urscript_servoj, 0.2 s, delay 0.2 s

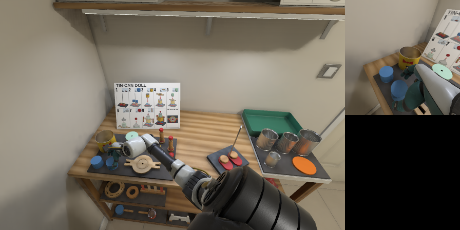R joints 15 22 77 -146 48 -154, 568 -232 838, 22 45 -86, 90 -43 0, 70, tips 15 4 125, 24 89 126, 6 90 125, -10 40 66, -22 39 59. Torso joints 397. Base. Head -51 39. Camera 51 -71 1510, 48 -60 -64, -78 -63 1
servoj([0.2655, 0.3921, 1.3487, -2.5404, 0.8331, -2.6877])
rq_move(69)
set_thumb([0.015, 0.004, 0.125])
set_index([0.024, 0.089, 0.126])
set_middle([0.006, 0.090, 0.125])
set_ring([-0.010, 0.040, 0.066])
set_little([-0.022, 0.039, 0.059])
set_torso([0.397])
set_base([0.000, 0.000, 0.0000])
set_head([-0.8899, 0.6823])

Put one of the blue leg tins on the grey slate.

servoj([0.2669, 0.3640, 1.2926, -2.5445, 0.7827, -2.7216])
set_thumb([0.015, 0.004, 0.124])
set_little([-0.021, 0.039, 0.059])
set_base([0.000, 0.000, 0.0001])
